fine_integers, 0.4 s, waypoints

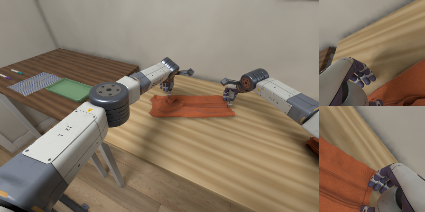R 747 -301 34, -2 0 -100, 100 1 -2, 39, tips 15 20 125, 21 74 125, 4 74 126, -12 74 122, -28 76 109. L 790 16 44, -2 0 -100, -100 -9 2, 39, tips 15 -20 124, 21 -73 125, 4 -74 125, -12 -74 122, -28 -76 109. Base. Camera 134 8 512, 75 7 -66, 10 -100 0
74696,-30143,3443,-22046,-22239,250,3872,1515,2013,12482,2100,7378,12535,394,7392,12550,-1232,7415,12181,-2785,7633,10946,79050,1643,4358,23050,-21139,-328,3901,1494,-1983,12426,2078,-7346,12535,413,-7422,12519,-1237,-7412,12169,-2794,-7597,10920,0,0,0

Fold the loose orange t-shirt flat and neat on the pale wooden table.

75113,-29941,5006,-22004,-22396,92,4921,1509,1464,12481,2102,7926,12536,392,7941,12552,-1234,7958,12181,-2786,8185,10946,79423,1774,5891,23180,-21236,-108,4945,1488,-1449,12426,2080,-7942,12536,412,-7937,12520,-1238,-8005,12169,-2702,-8141,10896,-4,-4,2
